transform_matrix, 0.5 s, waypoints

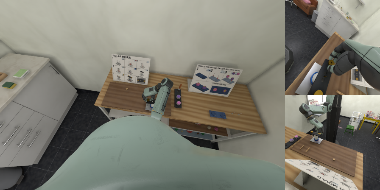R 530 -148 155, 0 0 -100, 30 95 0, 19, tips 19 36 148, 30 74 150, 8 74 149, -13 52 67. Camera 97 -13 979, 51 -10 -86, -19 -98 0
matrix: -0.953 0.304 -0.001 0.530 0.304 0.953 -0.002 -0.148 0.000 -0.002 -1.000 0.155; gripper: 0.019; thumb: 0.019 0.036 0.148; index: 0.030 0.074 0.150; middle: 0.008 0.074 0.149; ring: -0.013 0.052 0.067

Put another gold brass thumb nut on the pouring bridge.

matrix: -0.953 0.304 -0.001 0.531 0.304 0.953 -0.002 -0.148 0.000 -0.002 -1.000 0.150; gripper: 0.004; thumb: 0.020 0.050 0.145; index: 0.029 0.066 0.148; middle: 0.008 0.067 0.147
